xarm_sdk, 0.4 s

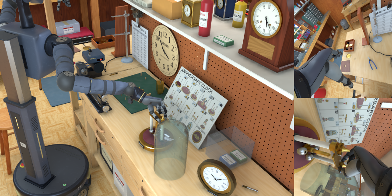R 38 -847 173, -46 -68 -56, 83 -56 0, 8, tips 15 31 124, 15 63 125, 6 43 71, -9 40 63, -21 39 57. L 540 175 457, 0 0 -100, -100 0 0, 96, tips 15 12 123, 21 -106 124, 4 -106 125, -13 -107 122, -28 -104 102. Base. Camera -1114 -1381 1111, 74 40 -54, 48 -88 0
right.set_servo_cartesian([38.0, -847.2, 172.9, 179.8, 55.9, 55.6])
right.set_gripper_position(67)
right.move_thumb(15.2, 30.6, 124.4)
right.move_index(15.4, 63.0, 125.2)
right.move_middle(6.2, 43.5, 70.7)
right.move_ring(-9.5, 40.0, 62.6)
right.move_little(-20.8, 39.2, 56.7)
left.set_servo_cartesian([540.0, 175.4, 456.6, -180.0, 0.0, -90.0])
left.set_gripper_position(850)
left.move_thumb(15.1, 12.0, 123.1)
left.move_index(21.1, -105.7, 124.2)
left.move_middle(4.0, -106.2, 125.3)
left.move_ring(-12.5, -106.9, 121.5)
left.move_little(-28.1, -104.4, 102.2)
base.move(0.0, 0.0, 0.0)

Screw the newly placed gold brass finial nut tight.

right.set_servo_cartesian([39.1, -847.7, 173.6, 179.8, 55.8, 48.3])
right.set_gripper_position(0)
right.move_thumb(19.1, 65.1, 108.8)
right.move_index(21.6, 31.1, 110.3)
right.move_middle(6.3, 43.5, 66.7)
right.move_ring(-9.5, 40.3, 58.5)
right.move_little(-20.7, 39.8, 53.8)
left.set_servo_cartesian([540.4, 175.3, 456.4, -180.0, 0.0, -90.0])
